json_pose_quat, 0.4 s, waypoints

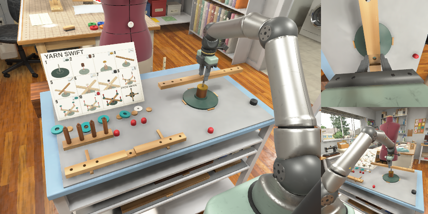R 654 -126 154, 0 1 -100, -100 0 0, 34. Base. Camera -119 496 714, 70 -36 -62, -42 -91 5
{"arm": {"position": [0.654, -0.126, 0.154], "rotation": [0.003, -0.706, 0.708, 0.001], "gripper": 0.034}, "base": [0.000, 0.000, 0.000]}

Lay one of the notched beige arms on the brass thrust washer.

{"arm": {"position": [0.659, -0.140, 0.149], "rotation": [0.003, -0.704, 0.711, 0.001], "gripper": 0.001}}
